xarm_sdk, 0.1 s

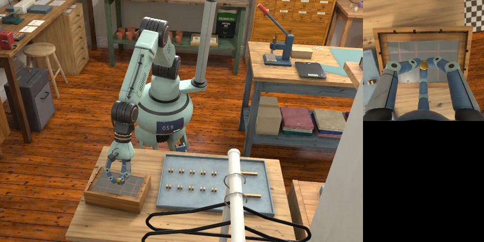R 515 -347 70, 29 -20 -94, -86 -48 -17, 13, tips 0 -14 145, 13 8 146, -12 7 145. Base. Camera 1487 -476 988, -77 29 -56, 33 94 3
arm.set_servo_cartesian([514.9, -347.4, 69.7, -170.0, -18.0, -64.2])
arm.set_gripper_position(80)
arm.move_thumb(0.0, -14.1, 145.2)
arm.move_index(13.3, 8.1, 146.1)
arm.move_middle(-12.4, 7.2, 145.0)
base.move(0.0, 0.0, 0.0)

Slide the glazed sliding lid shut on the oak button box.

arm.set_servo_cartesian([517.4, -349.2, 69.8, -169.8, -18.2, -64.3])
arm.set_gripper_position(0)
arm.move_thumb(0.0, 2.2, 136.6)
arm.move_index(-10.5, -4.4, 131.0)
arm.move_middle(9.7, -4.0, 130.9)
base.move(0.0, 0.1, 0.0)
